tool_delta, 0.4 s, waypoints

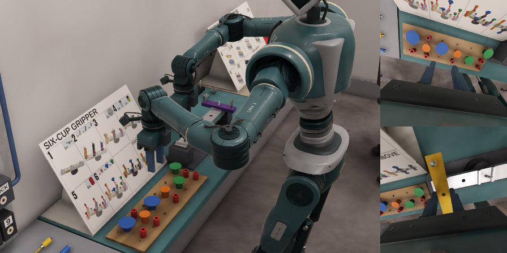R -22 886 1540, 1 100 1, 47 -2 88, 29. L -101 856 1257, 0 100 0, 45 0 90, 40. Base. Camera 1027, 0 50 86, 100 0 0

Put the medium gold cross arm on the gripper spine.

R501497511500500500471 L500500500
